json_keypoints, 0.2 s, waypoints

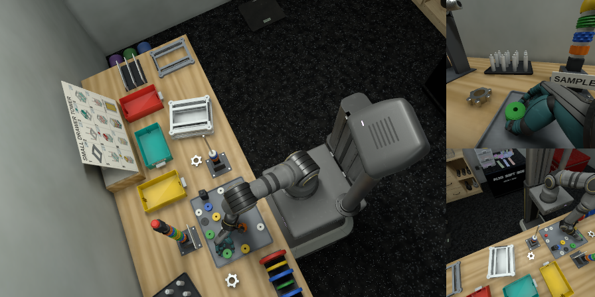R 442 113 760, 4 71 -70, 100 -6 0, 23, tips 13 15 105, 12 63 105, 6 37 62. Base. Camera 290 330 2268, -1 -40 -92, -91 38 -16
{"arm": {"points": [436.6, 28.0, 844.5, 420.6, 114.3, 760.0, 463.1, 111.6, 759.9], "thumb": [12.8, 14.9, 104.8], "index": [12.5, 63.3, 105.2], "middle": [5.6, 36.9, 61.9]}, "base": [0.0, 0.0, 0.000]}

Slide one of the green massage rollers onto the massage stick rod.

{"arm": {"points": [436.7, 29.1, 846.0, 430.1, 114.2, 760.8, 454.8, 112.6, 760.8], "thumb": [13.7, 29.4, 102.4], "index": [14.5, 50.3, 103.2], "middle": [5.7, 36.9, 58.1]}, "base": [0.5, -0.1, 0.000]}
